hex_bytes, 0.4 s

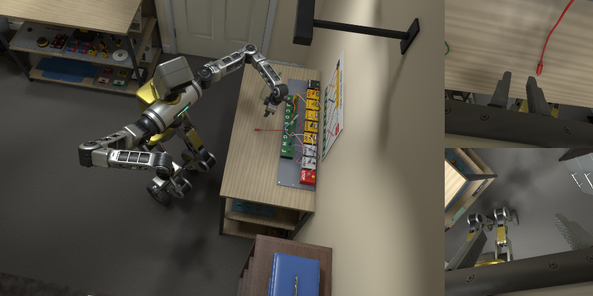R -184 1299 555, 0 100 0, -64 0 -77, 110. L 284 1526 1095, -20 98 5, -26 0 -97, 26. Base. Camera 1634, 2 87 49, 100 -3 0

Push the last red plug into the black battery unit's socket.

800800800800800800000779A56A2E75E3D8666C47800800800
